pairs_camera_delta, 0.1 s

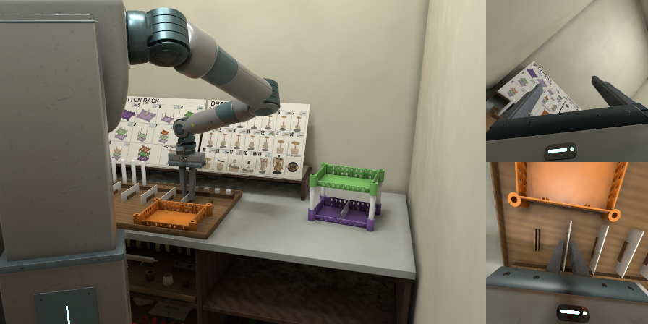R -202 125 1657, 0 96 28, -96 -8 27, 19. L -584 -145 1470, 37 -60 71, 38 -61 -70, 128. Base. Camera 624, 0 -96 -28

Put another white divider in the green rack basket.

R: position x=+0 y=+2 z=+0 rotation rx=+0.1 ry=+0.0 rz=+0.0 | L: position x=+0 y=+0 z=+0 | base forward=+0 left=+0 turn_left=+0.0
